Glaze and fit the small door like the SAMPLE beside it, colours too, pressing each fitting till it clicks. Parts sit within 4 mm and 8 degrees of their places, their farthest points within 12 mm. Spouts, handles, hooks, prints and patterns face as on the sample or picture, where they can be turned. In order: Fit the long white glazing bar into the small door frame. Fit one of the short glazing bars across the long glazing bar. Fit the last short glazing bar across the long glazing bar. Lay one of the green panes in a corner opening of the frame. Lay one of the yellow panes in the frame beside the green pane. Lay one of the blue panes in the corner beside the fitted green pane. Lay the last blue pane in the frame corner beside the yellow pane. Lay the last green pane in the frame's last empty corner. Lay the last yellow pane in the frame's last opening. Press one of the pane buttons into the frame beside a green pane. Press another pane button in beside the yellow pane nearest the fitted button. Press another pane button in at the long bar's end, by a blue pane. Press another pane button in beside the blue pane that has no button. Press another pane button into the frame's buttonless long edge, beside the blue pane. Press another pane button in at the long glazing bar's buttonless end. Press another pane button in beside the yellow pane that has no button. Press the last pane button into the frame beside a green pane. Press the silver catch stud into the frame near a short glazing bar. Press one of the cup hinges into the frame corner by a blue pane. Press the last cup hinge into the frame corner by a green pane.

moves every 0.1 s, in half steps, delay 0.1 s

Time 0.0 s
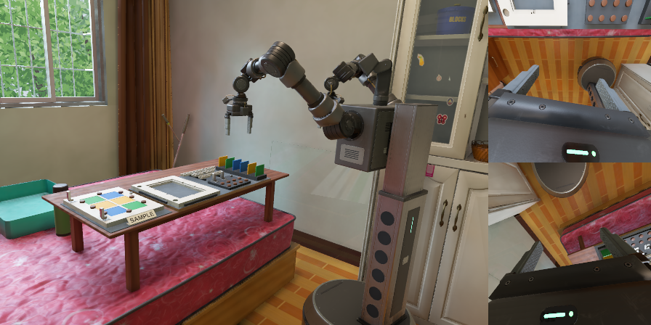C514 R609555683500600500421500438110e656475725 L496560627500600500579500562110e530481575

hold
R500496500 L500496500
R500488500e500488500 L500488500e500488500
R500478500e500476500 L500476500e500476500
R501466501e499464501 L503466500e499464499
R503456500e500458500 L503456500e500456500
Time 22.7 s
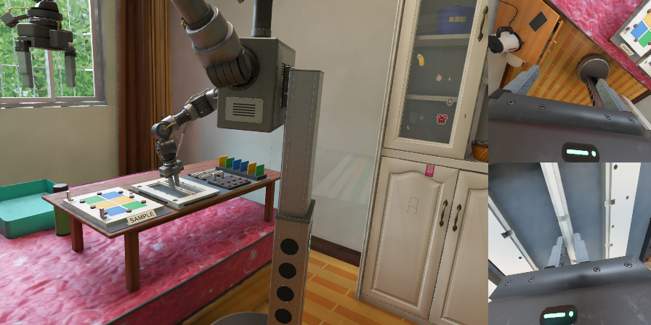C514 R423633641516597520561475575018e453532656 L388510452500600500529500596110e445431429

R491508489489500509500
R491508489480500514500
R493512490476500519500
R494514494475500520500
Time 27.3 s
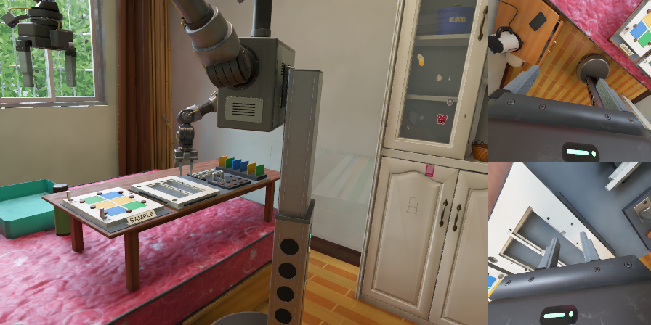C514 R433623671500600500598500519039e483524689 L387510453500600500529500596110e445431429

R536498610500574500500e553484532
R537498611500574500500
R536496610500572500500
R539498607500570500500
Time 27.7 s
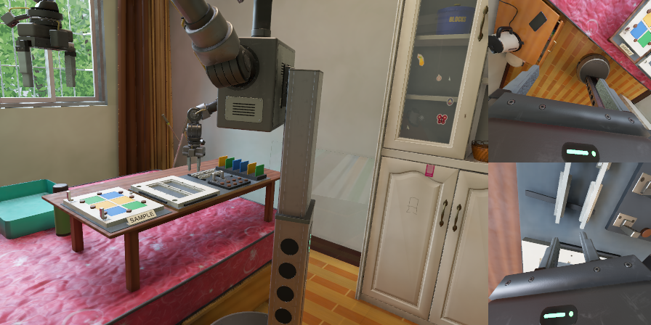C514 R440622693500600500595500469039e492522695 L387510453500600500529500596110e445431429

R531504591500560500500
R527512573501548499500
R513526544500530500500
R506534520500514500500
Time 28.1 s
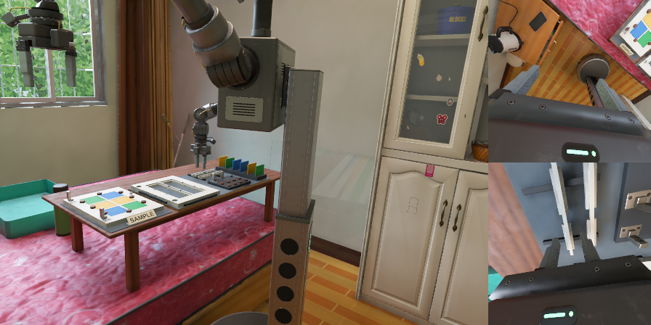C514 R445625708500600499579500439039e495523695 L387510453500600500529500596110e445431429

R501528504
hold
hold
hold
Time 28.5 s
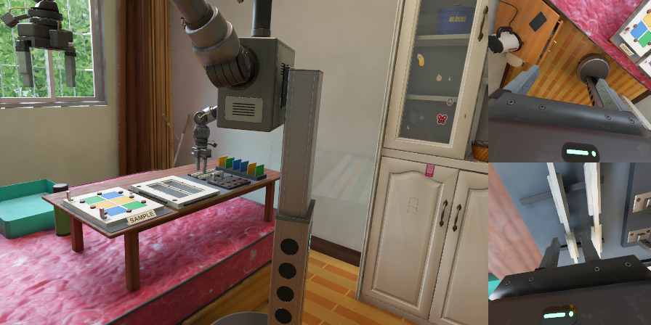C514 R446628709500600499578499437039e494525694 L387510453500600500529500596110e445431429

hold
R499504499
R496512496
R497522497
R499530499
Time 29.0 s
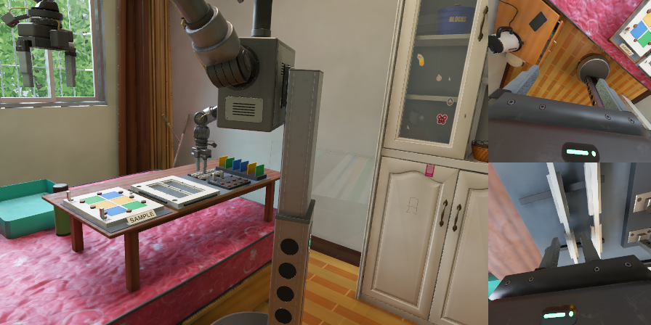C514 R445629709500600499578500437039e494526694 L387510453500600500529500596110e445431429

R500522500
hold
R500500500
R500500500501500501461
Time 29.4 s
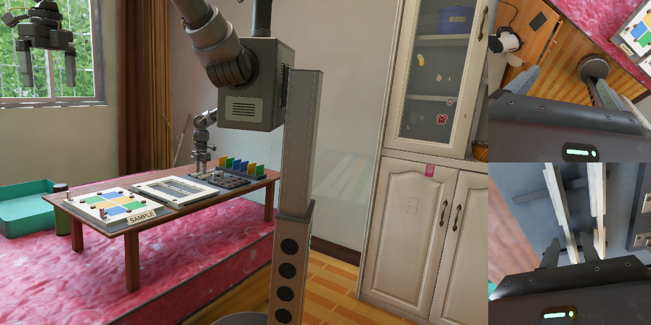C514 R445633708500600499578499438039e492528692 L387510453500600500529500596110e445431429

hold
hold
hold
hold
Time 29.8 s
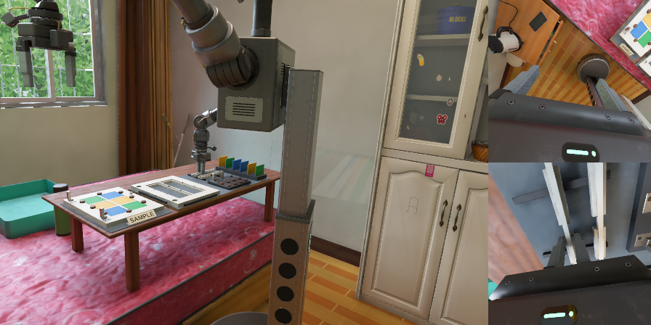C514 R445633708499600500578500438018e492528692 L387510453500600500529500596110e445431429

hold
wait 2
R501478499
R498458493
R487454476
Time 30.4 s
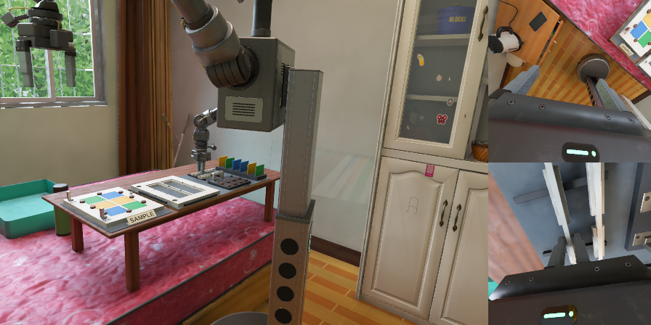C514 R445629708499600500578501438018e494526694 L387510453500600500529500596110e445431429

R474470450
R456484419
R442492393
R434494378e439512468
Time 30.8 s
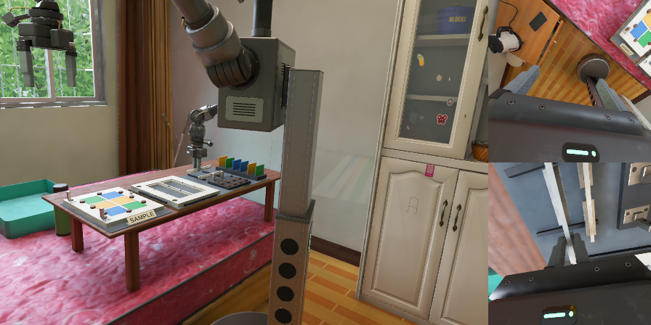C514 R437625694499600500578500438018e490526692 L387510453500600500529500596110e445431429

R434494375
R436494377
R434496375
R434496375499500499500
